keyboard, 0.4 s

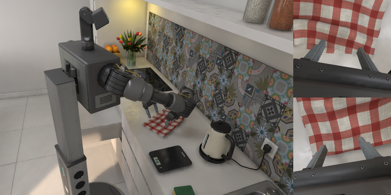R 215 913 1246, -21 96 17, 61 -1 79, 81. L 102 915 1351, 35 89 -29, -64 1 -77, 81. Base. Camera 1323, 3 50 87, 100 -6 0

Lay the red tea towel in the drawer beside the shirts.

R> a15 f2 s48 k1 e3 l1 x36 L> a34 f4 s31 i5 e1 j6 x36
